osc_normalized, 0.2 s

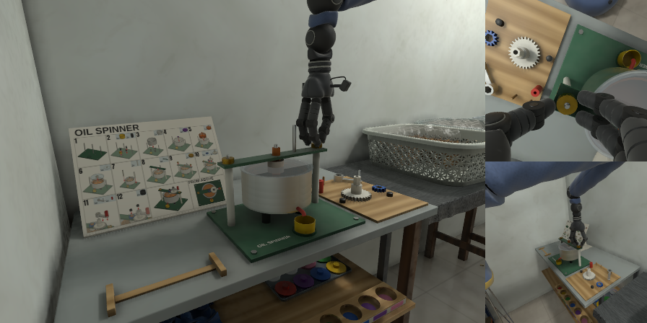R 714 -227 209, 0 0 -100, 6 100 0, 28, tips 0 -26 176, 15 24 178, -15 24 178. Base. Camera 348 505 353, 65 -72 -25, -75 -66 -4

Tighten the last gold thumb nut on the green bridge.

[0.004, 0.004, -0.002, 0.005, 0.002, 0.582, 0.63, 0.000, 0.000, 0.000, 0.000, 0.000, 0.000, 0.000, 0.000, 0.000, 0.000, 0.000, 0.000]
